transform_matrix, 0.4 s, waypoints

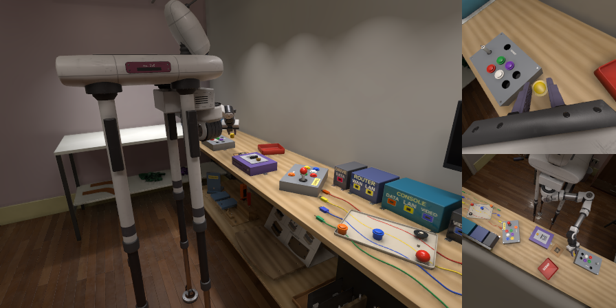R 598 467 130, 38 57 -73, 83 -56 0, 30. Base. Camera -168 -1051 525, 42 85 -31, 89 -45 -3
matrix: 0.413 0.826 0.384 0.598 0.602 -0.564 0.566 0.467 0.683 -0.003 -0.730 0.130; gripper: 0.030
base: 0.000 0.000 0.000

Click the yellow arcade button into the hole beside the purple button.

matrix: 0.326 0.896 0.301 0.567 0.651 -0.444 0.615 0.542 0.685 -0.004 -0.728 0.111; gripper: 0.000
base: -0.001 -0.001 0.000
